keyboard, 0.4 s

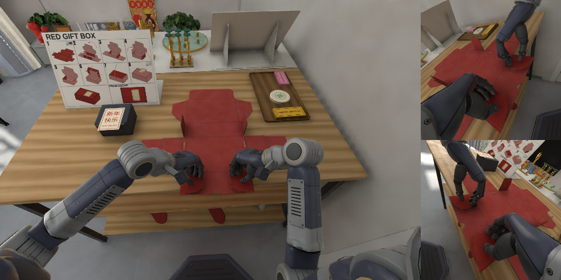R 97 567 289, -17 97 -18, -64 3 77, 17, tips 15 32 124, 24 67 127, 4 62 125, -12 62 122, -27 64 109. L -52 567 282, 18 97 -16, -56 -3 -83, 17, tips 15 -32 124, 24 -68 127, 4 -61 126, -12 -62 122, -27 -64 109. Base. Head -3 52. Camera 594, 0 79 61, 100 0 0

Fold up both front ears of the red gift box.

R> f2 x3 index -1 -4 -1 L> f1 x2 index -2 5 -1
